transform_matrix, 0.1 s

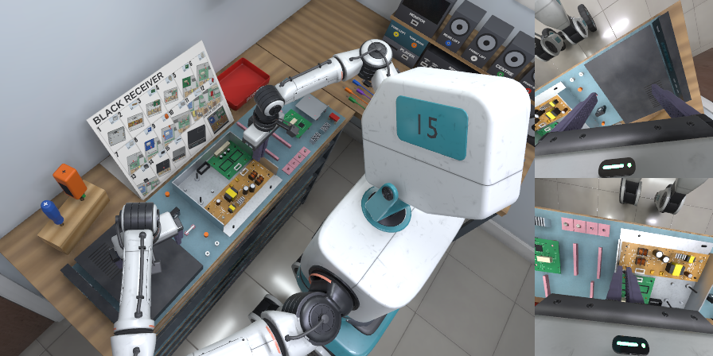R 447 -104 95, -1 -1 -100, -4 100 -1, 8. L 428 328 144, 8 -2 -100, 30 95 0, 128. Base. Camera 108 455 1109, 23 -44 -87, -75 -65 14
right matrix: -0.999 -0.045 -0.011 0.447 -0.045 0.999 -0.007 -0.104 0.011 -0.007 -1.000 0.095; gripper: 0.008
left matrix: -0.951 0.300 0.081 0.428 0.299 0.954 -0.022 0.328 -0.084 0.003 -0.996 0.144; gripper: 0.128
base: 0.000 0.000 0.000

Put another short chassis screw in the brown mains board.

right matrix: -0.999 -0.046 0.002 0.454 -0.046 0.999 0.000 -0.097 -0.002 0.000 -1.000 0.065; gripper: 0.000
left matrix: -0.951 0.300 0.080 0.428 0.299 0.954 -0.023 0.328 -0.083 0.002 -0.997 0.144
